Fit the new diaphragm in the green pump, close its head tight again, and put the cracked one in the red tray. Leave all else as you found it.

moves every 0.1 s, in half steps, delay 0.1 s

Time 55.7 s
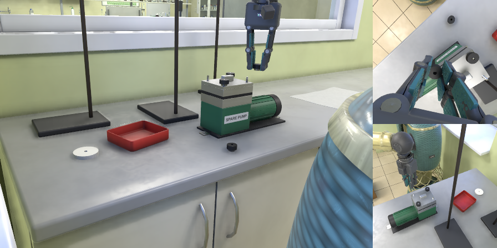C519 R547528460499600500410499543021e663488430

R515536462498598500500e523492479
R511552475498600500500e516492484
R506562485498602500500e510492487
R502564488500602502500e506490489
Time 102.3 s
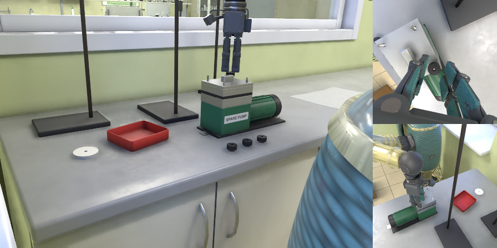C519 R531533486500600500522500598032e642484438

R500500498500606502500e493470481
R500498498500606500500
R498500500498608500500e487466478
R498498498500608500500
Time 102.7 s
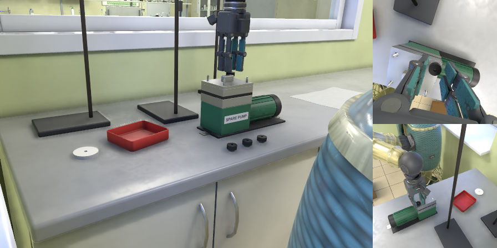C519 R531534486500600500585500552032e640476433

R500498498500612500500e485462474
R498498498500612500500
R498500500500610500500e480458471
R498500500500610500500
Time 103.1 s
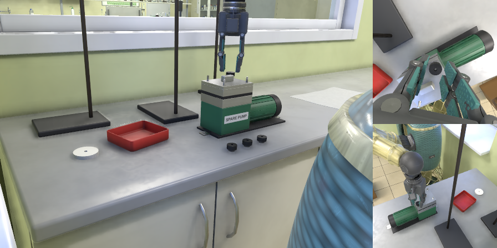C519 R531533486500600500596500472032e636468427

R500498498500614500500e473454464
R500500498500612500500
R498514500500598500500e470464468
R498526500500576500468e475476478
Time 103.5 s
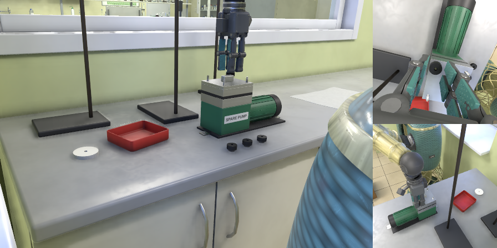C519 R531534486500600500543499410032e630458420

R500522500500544500500
hold
R500500500
hold
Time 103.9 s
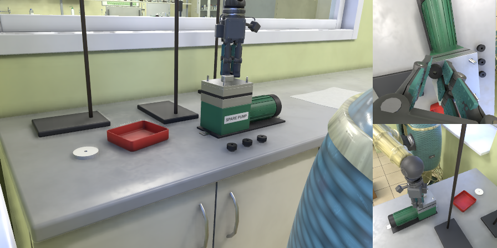C519 R531537486500600500508499400022e626454417

hold
R498500500500450500500e522522519
R498500500502402500500e539544538
R498500500500384502500
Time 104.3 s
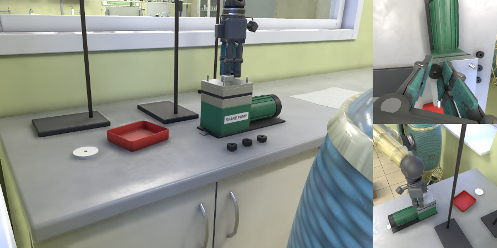C519 R531537486501600500532500405021e627456418

R498498500500384502500e539552542
R498498500500382500500
R498498502500384500500e529550536
R498498502500388502500
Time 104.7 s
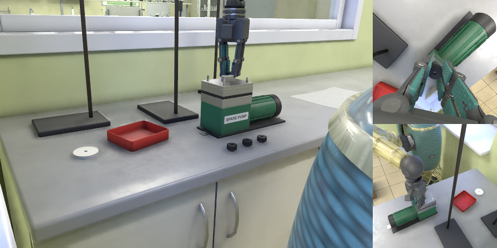C519 R531537486501600500593499462021e635466427

R498498502500388502500e522546529
R498498502502388500500
R498498502502390500500e517542527
R496498501502390502500
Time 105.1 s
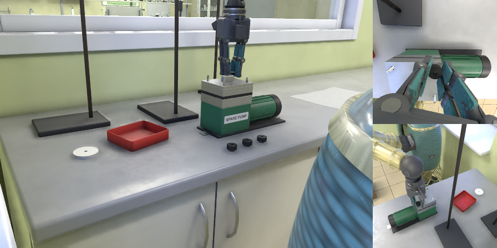C519 R531538486501600500590499543021e639475433

R496498501502390500500e511538522
R496498501502390500500
R496498501500388500500e509534519
R498498502502390500500
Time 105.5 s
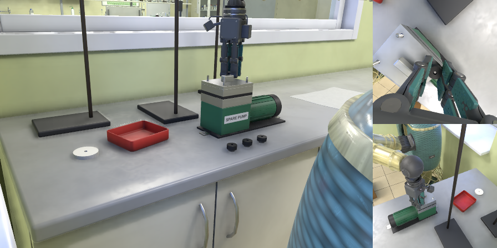C519 R532538486501600500531500595021e642483437

R498498502502392502500e508532517
R496496501500394500500
R496496499502394500500e504528515
R496496499502394502500
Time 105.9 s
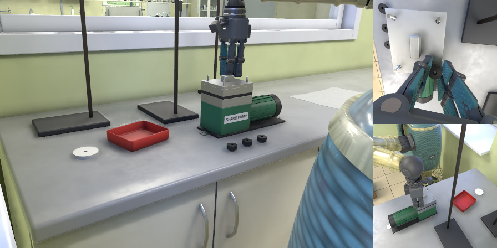C519 R531538486501600500453501589021e643489441

R498496500500396502500e504526513
R498492500500394500500
R498488500502394500500e500522512
R498484500502396500500e500522512
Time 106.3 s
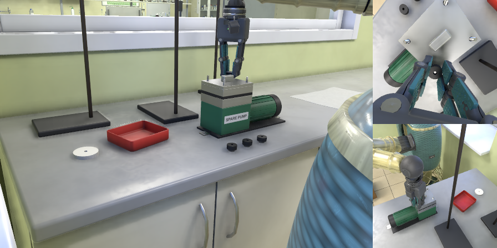C519 R531537486501600500405501530021e644494444

R500490500500398500500e501520510
R500496500500430500500e499512506
R500498498500472500500
hold
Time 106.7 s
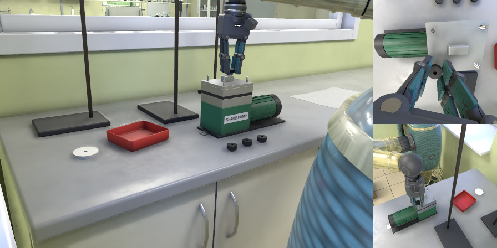C519 R531535486500600500404500471021e644498445

hold
R500478498500518500500
R505460493500538500500
R524460473500564500500
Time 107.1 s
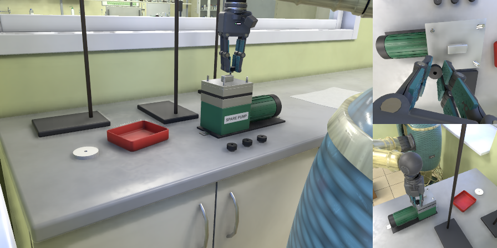C519 R532533486500600500402500479021e644497445

R544476458500586500500e548488474
R557488449500596500500e562498472
R562496444498596500500e567502469
R563498440498594502500e569504467
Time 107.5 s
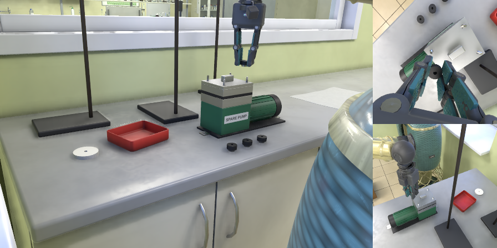C519 R542528477500600501409499542021e653494440

R565498436498594502500e569508465
R567498437496598499500e569512465
R558520445496598499500e561520470
R546546456498598500500e554526477
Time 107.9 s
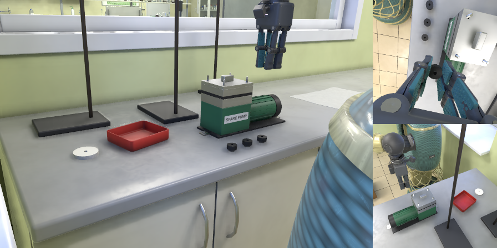C519 R556528464500600501459499591021e668496432

R535566466498598500500e545530484
R519582478498602502500e529528492
R507592491498602502500e519524497
R503594496498602500500e512520502
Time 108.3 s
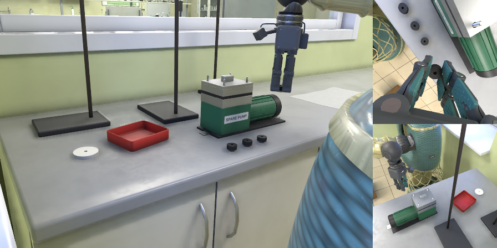C519 R562544458500600500533500595021e678502429

R501592496498600500500e508518503
R499594496500574502500e507522505
R498592498500534502500e505528509
R500576498e503526508
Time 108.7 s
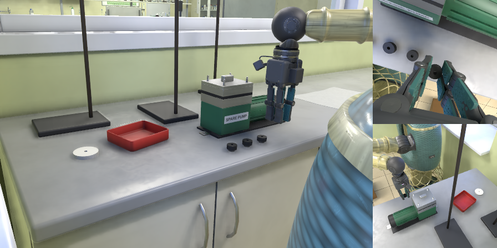C519 R563565458500600500581500559021e680506429

R500550500500502500500e503518506
R498524498
R498506498
hold
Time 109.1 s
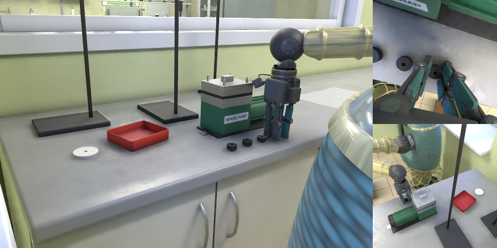C519 R563574458500600500582500557021e680510431

hold
R500500500500500500513
hold
hold
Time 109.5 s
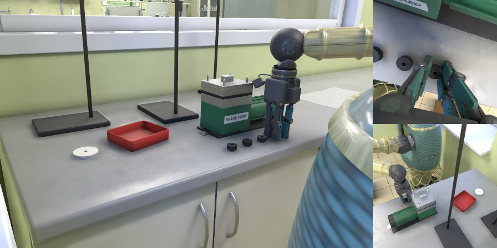C519 R563574458500600500582500557025e680510431

hold
R498490500
R498462500
R498430500500504500500
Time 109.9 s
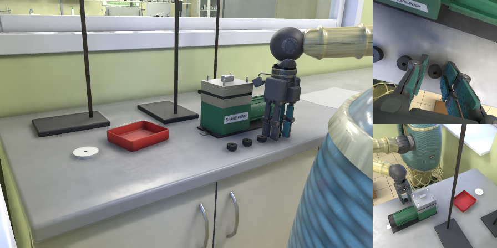C519 R563573458500600500582500557034e680510431

R500400498500520500500
R498384500500540500500e494456483
R496378501500562500500e486446482
R485382506500576500540e472430480
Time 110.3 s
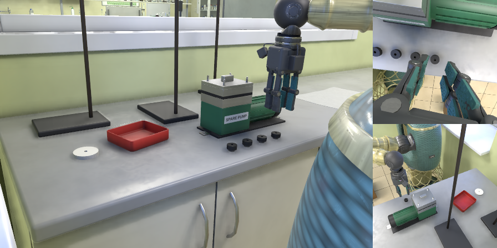C519 R562551458500600500592500538034e680503428

R461396517498584500540e448412483
R434420527498584500540e422404491
R408458540498584498540e399406502
R393490546500586500539e384416508
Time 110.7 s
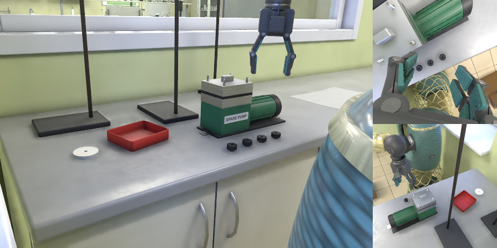C519 R552530463500600500597500477083e669485424

R388506547500586500500e378428509
R401512543502578500500e388444507
R431526529502560502500e425468506
R468536514502538502500e465490505
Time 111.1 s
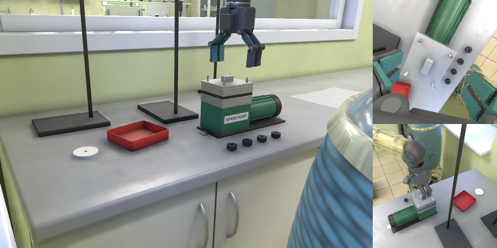C519 R530532472501600500567499426112e643469426

R493522505502518502500
hold
R498502498
hold
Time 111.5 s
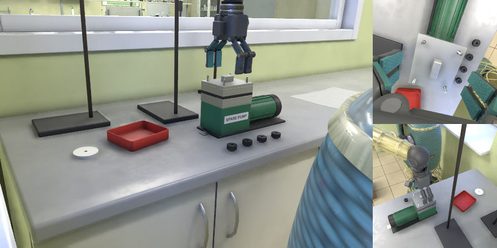C519 R528535473500600500557500418112e639467426

hold
R502518500
R502536498
R500552498
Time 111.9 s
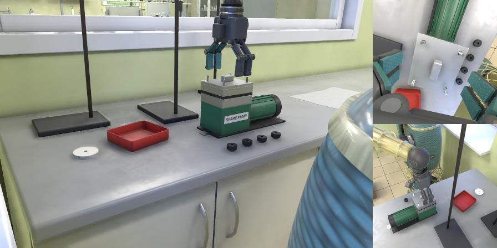C519 R528538473500600500557500418112e639468427

R500556498e502518516
R500552498e504520517
R500546498
R500532498
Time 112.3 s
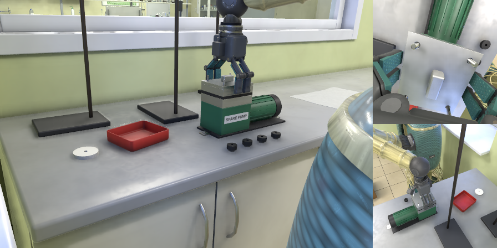C519 R528550473500600500557500418112e639471429

R498518498500500500474
hold
hold
R500500500
